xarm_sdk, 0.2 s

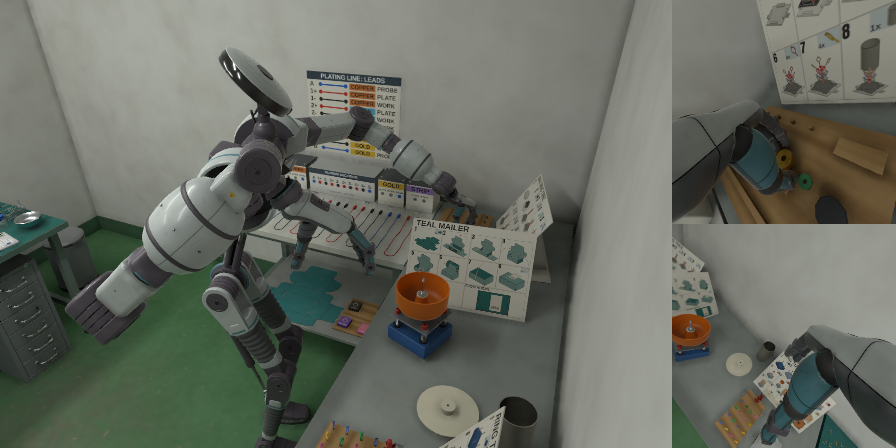R 348 -579 574, 1 0 -100, 100 0 1, 119, tips 21 -14 152, 30 130 154, 6 130 155. L 794 523 29, 0 -1 -100, -82 -57 0, 45, tips 22 -25 153, 34 -90 155, 9 -91 154. Base. Camera 460 -1360 1127, -11 86 -51, 99 11 -3
right.set_servo_cartesian([348.0, -579.3, 574.3, 179.6, -0.1, 90.1])
right.set_gripper_position(850)
right.move_thumb(21.3, -13.6, 151.9)
right.move_index(29.9, 129.6, 153.6)
right.move_middle(5.8, 130.3, 154.5)
left.set_servo_cartesian([794.1, 523.0, 29.2, 180.0, -0.4, -55.0])
left.set_gripper_position(318)
left.move_thumb(21.5, -25.5, 153.5)
left.move_index(33.6, -90.3, 154.9)
left.move_middle(8.8, -90.6, 154.4)
base.move(0.0, 0.0, 0.0)

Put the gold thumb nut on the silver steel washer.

right.set_servo_cartesian([348.0, -579.2, 573.9, 179.7, -0.1, 90.1])
right.move_thumb(21.2, -13.5, 151.9)
right.move_index(30.0, 129.5, 153.6)
right.move_middle(5.7, 130.2, 154.5)
left.set_servo_cartesian([792.7, 524.1, 27.5, 180.0, -0.3, -55.0])
left.set_gripper_position(326)
left.move_thumb(21.7, -25.3, 153.5)
left.move_index(33.6, -90.5, 154.9)
left.move_middle(8.8, -90.8, 154.4)
